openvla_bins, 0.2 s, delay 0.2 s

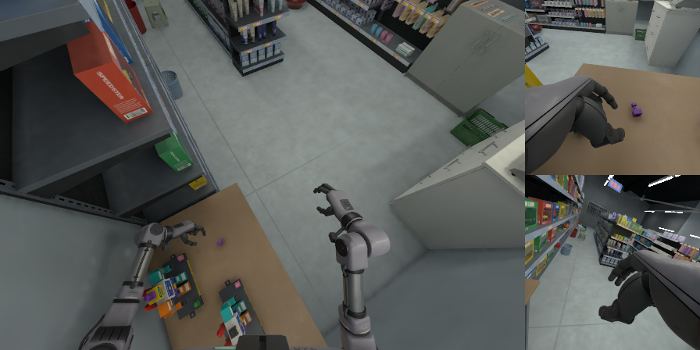R 215 95 668, -29 8 95, -7 -100 7, 50, tips 15 15 124, 23 79 125, 5 79 125, -11 40 66, -27 37 60. L -304 301 834, 40 70 60, -53 70 -47, 23, tips 15 -20 124, 23 -73 126, 5 -43 74, -11 -40 66, -27 -37 59. Base. Head 0 66. Camera 980, 0 -41 -91

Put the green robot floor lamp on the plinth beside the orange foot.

128 128 128 128 128 128 132 128 128 128 128 128 128 128 128 128 128 128 128 128 128 128 107 114 148 131 122 118 61 128 128 128 128 128 128 128 128 128 128 128 128 128 128 128 128 128 128 128 128
